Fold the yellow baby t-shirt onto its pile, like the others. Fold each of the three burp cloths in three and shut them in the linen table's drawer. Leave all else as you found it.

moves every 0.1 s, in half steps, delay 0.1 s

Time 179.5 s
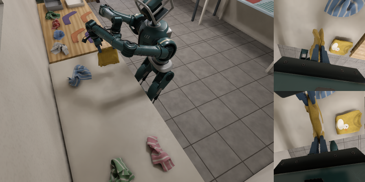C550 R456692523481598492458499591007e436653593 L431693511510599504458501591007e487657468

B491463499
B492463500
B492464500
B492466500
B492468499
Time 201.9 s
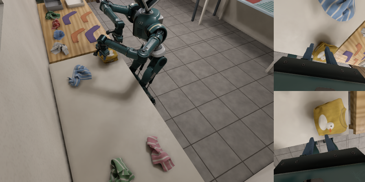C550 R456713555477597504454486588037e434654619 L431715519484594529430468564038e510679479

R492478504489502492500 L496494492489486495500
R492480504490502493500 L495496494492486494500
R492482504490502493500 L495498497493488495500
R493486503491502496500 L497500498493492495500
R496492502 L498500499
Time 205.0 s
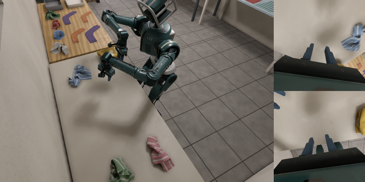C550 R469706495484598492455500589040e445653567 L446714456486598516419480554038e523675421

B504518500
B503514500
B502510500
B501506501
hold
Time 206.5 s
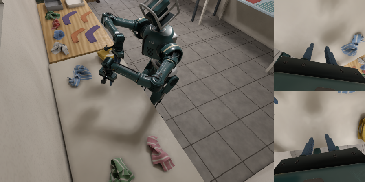C550 R462707489486599491449500586040e444656563 L451713445487597518412480544038e527675411

R439516520503488500497 L506492495505480496500
R438518522501486498500 L507492493506478495500
R436520521501486498500 L507492493506478495500
R436522518502486497500 L507492493506476495500
R435524515504486498500 L510492493507476493500
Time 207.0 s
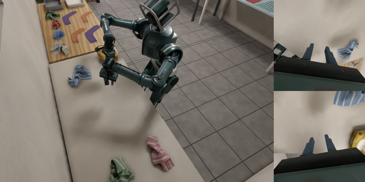C550 R445712495489599491439500579037e440662573 L452710443487597521405482525038e529675410

R436528514503486500497 L510492493507476493500
R438530512501486498500 L509490491506476495500
R440532509501486498500 L509490491506476495500
R442534506503486500500 L509492491507474493500
R444534502503486500500 L509492491509474494500e516492494
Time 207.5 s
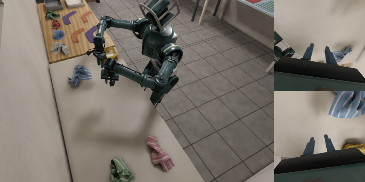C550 R428719498492599492429500570034e438668577 L455708441488596524401487501038e532675408

R448536500503486500500 L507492493508476496500
R450540499504488501500 L509492494506478495500
R452546498506490502500 L510492493507478493500
R456548496503490502500 L509492491506478495500
R461548497503490502500 L507494493506478495500
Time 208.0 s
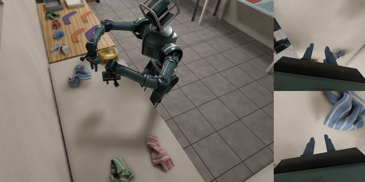C550 R414730498493600495421497561034e437674573 L457706439487595528403493478038e535674407

R463548496504490501500 L506494495506480495500
R466546496504490501500 L506494495505482496500
R470544494502492501500 L506494495505484496500
R476538493502494501500 L505494496505486496500
R480534493502494501500 L505494496502488497500
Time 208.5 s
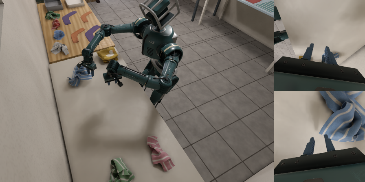C550 R405743496493600498416496554034e438681567 L459704437486594531408499461038e538674406

R488518496 L502498497501494498500
R496506499
hold
hold
R499504502 L500500500
R498508503
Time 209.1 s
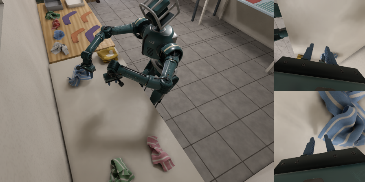C550 R403746496493600498415495552034e438684565 L459704437485594531410500457038e538673406

R498512503
R498514503
R498514506
R498514506
R498512503
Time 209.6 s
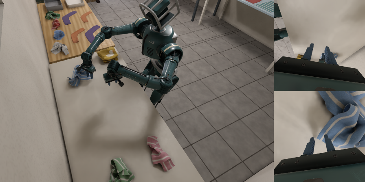C550 R402749497493600498415495552034e438685565 L459704437485594531410500457038e538673406

R498510503
R499506502
hold
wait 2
R500502500
R500506500
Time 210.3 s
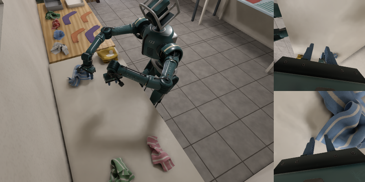C550 R402752497493600498415495552034e438686566 L459704437485594531410500457038e538673406

R500510500
R500508500
R500506500
R500508500
hold
hold
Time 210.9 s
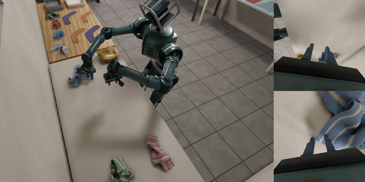C550 R402753497493600498415495552033e438687565 L460704437485594531410500457038e538673406

hold
R500506500502500501495
R497506500
R495506504502500501492
R491506506
R490506507502500501493
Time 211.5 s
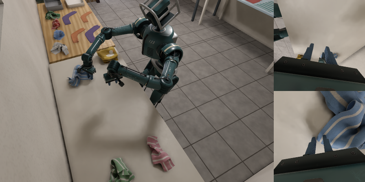C550 R402753497493600498415495552024e438687565 L460704437485594531410500457038e538674406

R490506507
R492506504500500500495
R492508504
R495506504500500500496
R495508504
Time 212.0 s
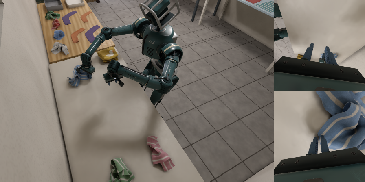C550 R400753498493600498415495552008e438687565 L460704437485594531410500457038e538673406

R498508503500500500495
R497508505
R495508504
R495506504
hold
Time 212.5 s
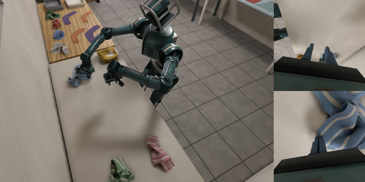C550 R399753499493600498415495552003e438687565 L460704437485594531410500457038e538673406

R499508502
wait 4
R499506502
hold
hold
R500492503500506500500 L500500500502500501500
R502478504501512498500
R503464502502514497500 L502498501504500501500
R503460500501514496500 L504498501506500502500
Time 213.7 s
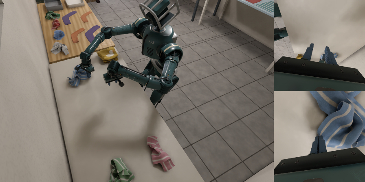C550 R400750499494600499418495557003e438686566 L460704437485594532410500457038e539674406

R504458501501516496500
R504456501500516497500 L502500501503500502500
R506454502500516497500 L503498502505500503500
R506454502501518496500 L504498501505500503503
R506452502502520494500 L503498500506500502500
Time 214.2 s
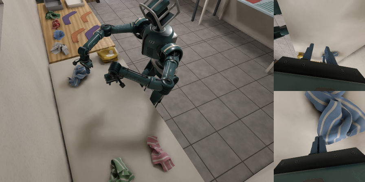C550 R401738500497600500427498568003e438681566 L461703437483592536410500457038e541675405

R506452502502520494500 L502500501506500502500
R507452500501520496500 L502500501506500502500
R509450501502522494500 L504498501505500503500
R510450503502522494500 L504498501507500505500
R510450503502522494500 L504498501508500503500
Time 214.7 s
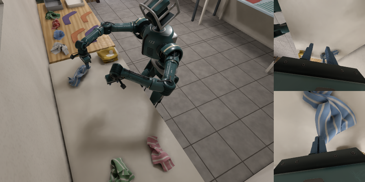C550 R403725500502600501441500581003e439675565 L461703437480589541410500457041e543676404

R512450501502524494500 L504498501508500503500
R513450499501524491500 L503498500506500502500
R516450499501524491500 L504498501506500502500
R516450502503524492500 L503498502508500503500
R517448500503526492500 L503498502507500505500
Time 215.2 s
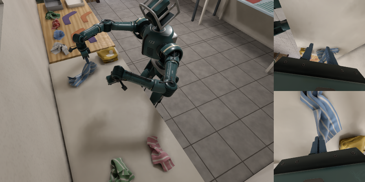C550 R407711500509600501461502592003e440669563 L462702437478586547410500457041e545677404

R518448498503526492500 L504498501507500505500
R518450498503526492500 L504498501508500503500
R518452498503526492500 L504498501508500503500
R520450499501526491500 L503498500508500503500
R520450499501526491500 L504498501509500504500
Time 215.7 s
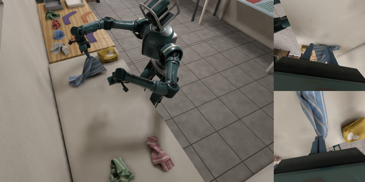C550 R412697500517599501484502599003e442663560 L463702438475582552410500457041e548679403

R520450499503526492500 L504498501509500504500
R521450498503526492500e515470493 L504498501507500505500
R521450498503528492500 L504498501507500505500e511500498
R520452499501528491500 L504498501508500503500e516498499
R520452499499526492500 L504498501508500503500
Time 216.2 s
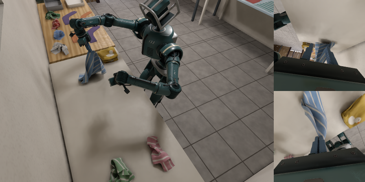C550 R417683500524597498510500600003e445655559 L465701438472576558410500457041e551681402

R518452498497524490500 L504498501508500503500
R518452498495526489500e507476510 L503496502508500503500
R520454499493526490500 L503498502508500503500
R519454501493524490500 L504498501508500503500
R520454499491524489500 L504498501508500503500
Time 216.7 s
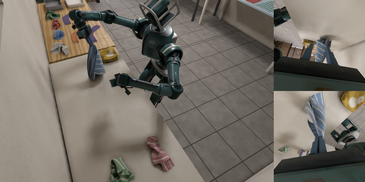C550 R423671499530594487533503594003e447650561 L466701438470571564410501457041e554681402

R520456497493524490500 L504498501507500505500
R518456498493524490500 L503498502507500505503
R518458498493524490500 L504498501508500503500
R518458498493524490500 L504498501508500503500
R518460498493522490500 L504498501508500503500
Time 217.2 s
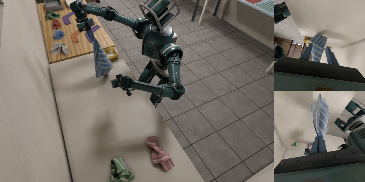C550 R428659499535590473554505584003e447647566 L467700438468566568410500457044e557683402

R518460498493522490500 L504498501508500503500
R517462500494522491500 L503498500507500505500
R517464500493520493500 L503498500507500505500
R518466498493520493500 L504498501506500502500
R518466498493520490500 L503498502506500502500
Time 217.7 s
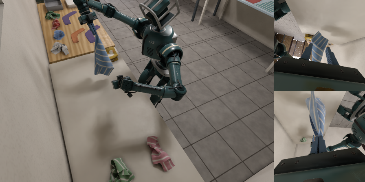C550 R433648499535585460570505572003e448644572 L468699438466560572410500457044e559684402

R516466499494520491500 L503500502506500502500
R516468499493518493500 L504500501505500503500
R516470499495518494500 L503498500505500503500
R514472500495518494500 L502498501506500502500
R514474498495516494500 L502498501506500502500
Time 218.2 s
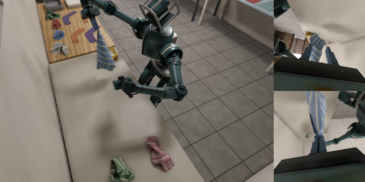C550 R437640498533580449582503558003e448642578 L469699439464555575410500457044e561685401

R514476498495514494500 L503498500505500503500
R513478499496514492500 L503500500505500503500
R512480501495514494500e506488519 L503500502
R510480500496512495500 L502498501504500501500
R510482500496510495500 L502498501
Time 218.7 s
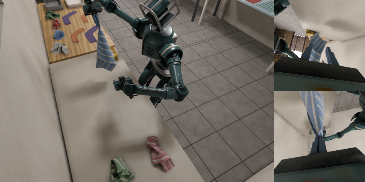C550 R441634498530575442589500546003e450639583 L469699439463551578410500457044e563686402

L501500498502500501500
hold
R500500500500502500500 L500500500
hold
hold
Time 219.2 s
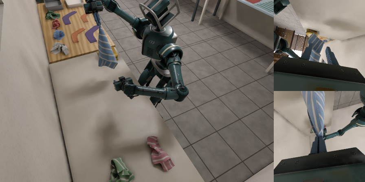C550 R442632498529574439591499542003e450639584 L469699439463550578410500457044e563686402

hold
hold
hold
hold
hold
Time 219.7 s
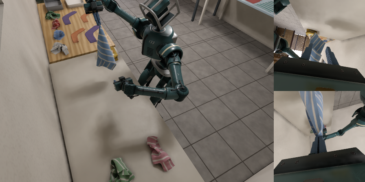C550 R442632498529574439591499542003e450638585 L470699439463550578410500457044e563686402

hold
hold
hold
hold
hold
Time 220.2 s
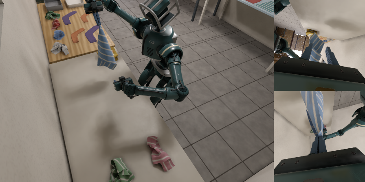C550 R442632498529574439591499542003e450639584 L470699439463550578410500457044e563686402

hold
hold
hold
hold
hold
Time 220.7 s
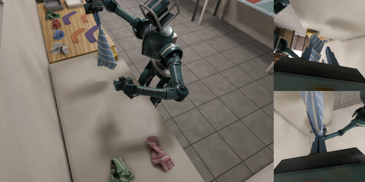C550 R442632498529574439591499543003e450639584 L470699439463550578410500457044e563686402

hold
hold
hold
hold
hold
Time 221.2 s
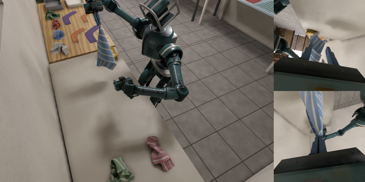C550 R442632498529574439591499543003e450639584 L470699439463550578410500457044e563686402

hold
hold
hold
hold
hold
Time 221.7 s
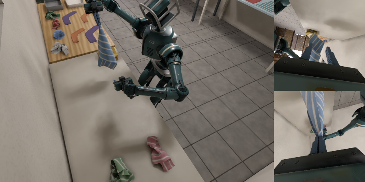C550 R442632498529574439591499543003e450638584 L470699439463550578410500457044e563686402

hold
hold
hold
hold
hold
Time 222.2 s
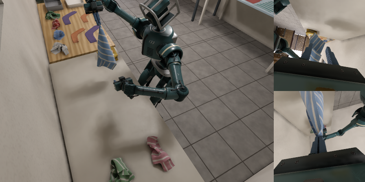C550 R442632498529574439591499542003e450639584 L470699439463550578410500457044e563686402

hold
hold
hold
hold
hold
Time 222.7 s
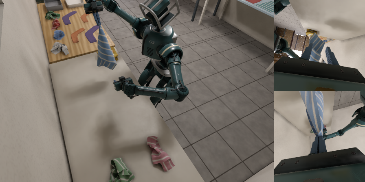C550 R442632498529574439591499543003e450639584 L470699439463550578410500457044e563686402

hold
hold
hold
hold
hold
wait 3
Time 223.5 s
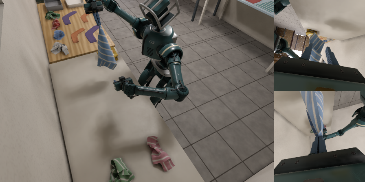C550 R442632498529574439591499543003e450639584 L470699439463550578410500457044e563686402

hold
hold
hold
R498500499505498503500 L500500503
R498502499509494509500 L498500506502498501500
R498504499511494513500 L498500506503496502500
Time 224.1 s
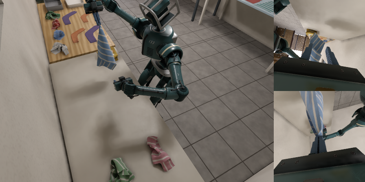C550 R442632498529575440590500543003e451638584 L469699439463550578410500457044e563686402

R497506498512494514500 L500500507
R497506498514492515500 L499500509502496501500
R497506498516492516500 L499500509502496501500
R498506499517492517500 L499500509503496502500
R497506498519490518500 L499500512503496502500
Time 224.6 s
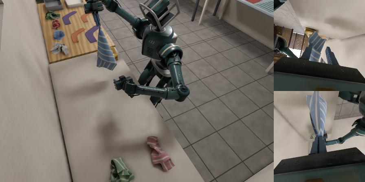C550 R441634497522585452587505550003e454634576 L469699441460548578411500454044e565686402

R497506498519490518500 L499500512503496502500
R497508498518490520500 L497500510503496502500
R496508499519490521500 L497500510503494502500
R496508499519488521500 L499500512503494502500
R495508497521488522500 L499500512503496502500
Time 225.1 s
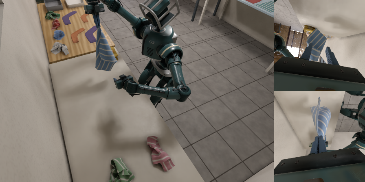C550 R440635497510595470580511559003e459630567 L468699444455545578413500450044e567687402

R495508497521488522500 L496500512503496502500
R495508497521488522500e530484472 L498500513503494502500
R494508498521488522500e533480477 L498500513503494502500
R497506498521490522500e531482478 L498500513503494502500
R497508498521488522500 L499500512503494502500
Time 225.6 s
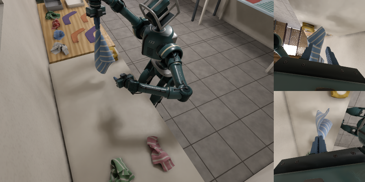C550 R438638496492599489570513570003e466626559 L468699448451541577416499446044e570687402

R495508497521488522500 L499500512503496502500
R495508497521488522500e527490482 L498500513505496503500
R495508497521488522500e530486485 L496500512505494503500
R497506498521488522500e525488489 L499500512504494501500
R497508498519490521500 L499500512504496501500
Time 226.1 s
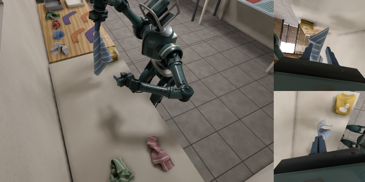C550 R437640495472596507560511579003e473623554 L467699451446537575419499442044e572688402

R496508499519490518500 L497500510503496502500
R494506498519490518500 L497500510503496502500
R497506498517490517500 L499500512502496501500
R498506496517490517500 L497500510502496501500
R497506498516490516500 L497500510503496502500
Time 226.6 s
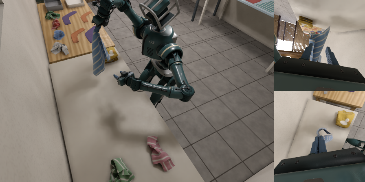C550 R436642495455587520550506586003e477622552 L467699454442534574421500438044e573688402

R497506498514492515500 L499502509503496502500
R496504499512492514500 L500500507502496501500
R498504499511494513500 L500500507502496501500
R498504499509494511500 L498500506
hold
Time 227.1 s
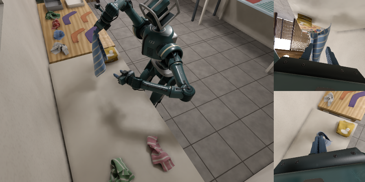C550 R435643494442577527543501590003e479621551 L467699456439531573424500435044e574688402

hold
hold
hold
hold
hold
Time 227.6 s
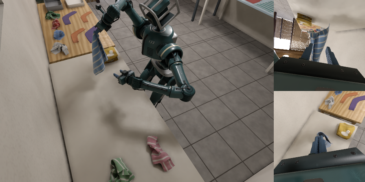C550 R435644494439574528542500591003e480621551 L467699457439531572424500435044e574688402

hold
hold
R500500500502500501500
hold
hold
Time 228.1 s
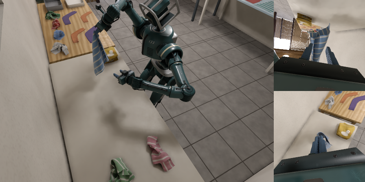C550 R435644494439574528542500591003e480621551 L467699457439531572424500435044e574688402

hold
hold
hold
hold
hold
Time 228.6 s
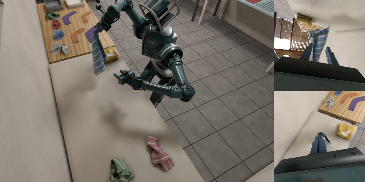C550 R435644494439574528542500591003e480621551 L467699457439531572424500435044e574688402

hold
hold
hold
hold
hold
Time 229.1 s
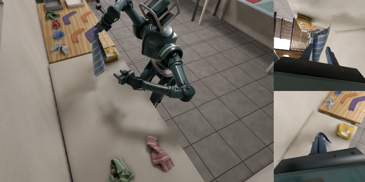C550 R435644494439574528542500591003e480621551 L467699457439531572424500435044e574688402

hold
hold
hold
hold
hold
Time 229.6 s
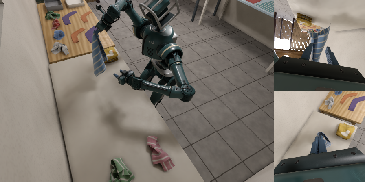C550 R435644494439574528542500591003e480621551 L467699457439531572424500435044e574688402

hold
hold
hold
hold
hold
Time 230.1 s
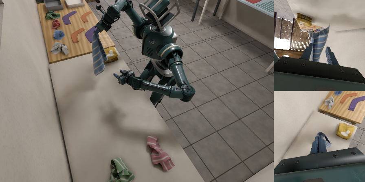C550 R435644494439574528542500591003e480621551 L467699457439531572424500435044e574688402

hold
hold
hold
hold
hold
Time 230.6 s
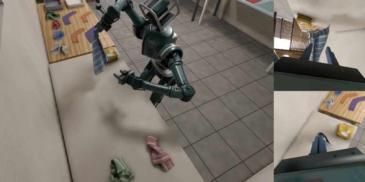C550 R435644494439574528542500591003e480621551 L467699457439531572424500435044e574688402

hold
R500500500500496500500 L497500505502502501500
R498500499500492500500 L493500507503504502500
R498500499500488500500 L489502509503504502500
R498500499500486500500 L487502511503504502500
R498498499500486500500 L489502512505506503500
